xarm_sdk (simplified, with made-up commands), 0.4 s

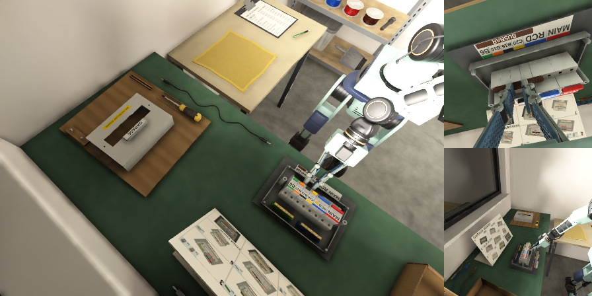R 540 -42 87, 58 0 -81, 0 100 0, 17. Base. Camera 905 -182 755, -36 -22 -91, -63 78 6
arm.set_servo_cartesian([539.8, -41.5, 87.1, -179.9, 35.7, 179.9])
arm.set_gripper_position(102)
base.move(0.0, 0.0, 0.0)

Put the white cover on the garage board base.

arm.set_servo_cartesian([540.1, -40.6, 87.2, -179.8, 36.1, 180.0])
arm.set_gripper_position(195)
base.move(0.1, -0.2, 0.0)
